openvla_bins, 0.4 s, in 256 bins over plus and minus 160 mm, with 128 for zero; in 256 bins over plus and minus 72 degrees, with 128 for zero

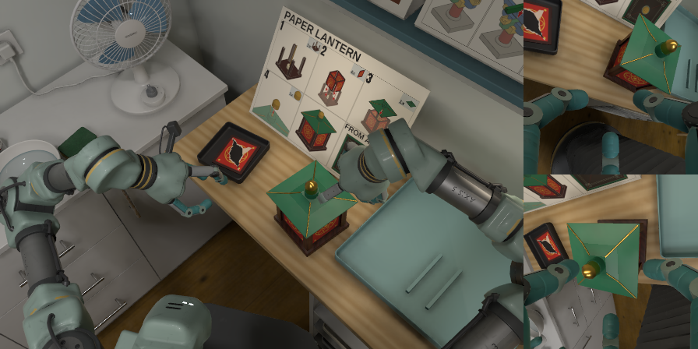R 157 21 940, -16 23 96, 3 97 -23, 70, tips 0 -43 147, 37 22 146, -37 21 146. L -104 23 975, 65 17 75, 74 -37 -56, 50, tips 0 33 146, 29 -17 146, -28 -17 147. Base. Camera 1033, -8 -55 -83

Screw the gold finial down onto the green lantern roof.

161 143 106 157 112 75 127 128 128 128 128 128 128 128 128 128 129 128 128 128 128 128 90 128 128 128 128 128 128 128 128 128 128 128 128
